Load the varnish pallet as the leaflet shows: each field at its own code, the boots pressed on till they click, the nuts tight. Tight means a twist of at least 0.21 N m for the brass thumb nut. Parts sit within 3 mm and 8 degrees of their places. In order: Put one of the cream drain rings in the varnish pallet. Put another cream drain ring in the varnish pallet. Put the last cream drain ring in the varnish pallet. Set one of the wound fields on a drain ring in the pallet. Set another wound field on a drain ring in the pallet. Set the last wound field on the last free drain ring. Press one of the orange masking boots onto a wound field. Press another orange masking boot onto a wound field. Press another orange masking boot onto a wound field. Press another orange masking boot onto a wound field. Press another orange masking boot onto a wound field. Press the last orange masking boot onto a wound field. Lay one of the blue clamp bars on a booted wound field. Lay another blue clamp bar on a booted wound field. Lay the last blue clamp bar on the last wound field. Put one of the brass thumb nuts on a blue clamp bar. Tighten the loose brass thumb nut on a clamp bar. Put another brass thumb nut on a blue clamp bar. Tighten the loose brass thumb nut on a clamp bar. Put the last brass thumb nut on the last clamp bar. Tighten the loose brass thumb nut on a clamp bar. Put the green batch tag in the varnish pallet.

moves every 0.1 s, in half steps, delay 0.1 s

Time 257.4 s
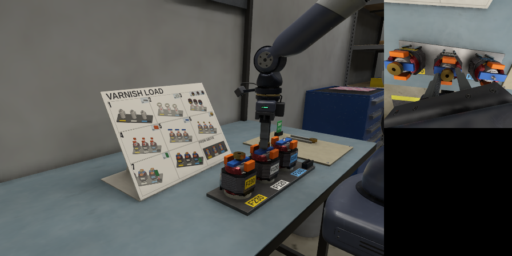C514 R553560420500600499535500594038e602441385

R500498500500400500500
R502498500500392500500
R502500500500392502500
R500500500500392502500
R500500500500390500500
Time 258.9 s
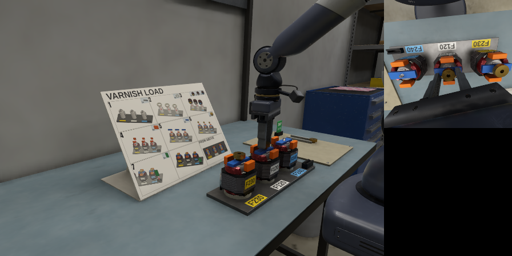C514 R553560420501600500454501411038e601441385

R500498500500390502500
R500500500500392502500
R502500500500390500500
R502500502500392500500
R500498500500390500500
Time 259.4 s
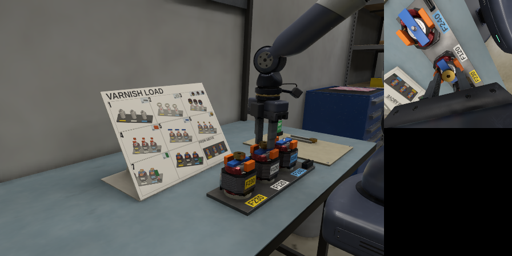C514 R553560420500600500554500416038e601441385

R500500500500392500500
R502500500500392500500
R502500500500416500500
R502498500500458500500
hold
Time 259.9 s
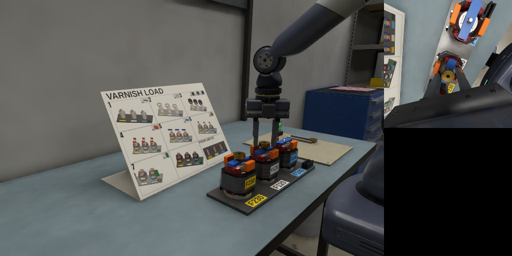C514 R552560420501600500599499489038e601441385

hold
R500500500500500500482
hold
hold
hold
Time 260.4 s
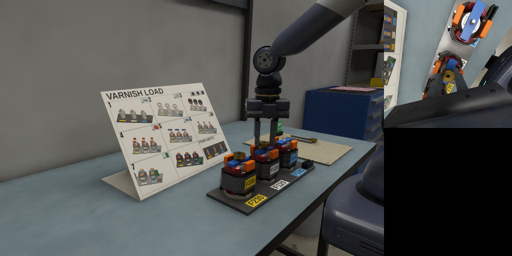C514 R552559420501600500600499490029e601441385

hold
hold
R502500500500526500500
R502500500500570500500
R502500500500600500500
R502500500500608500500
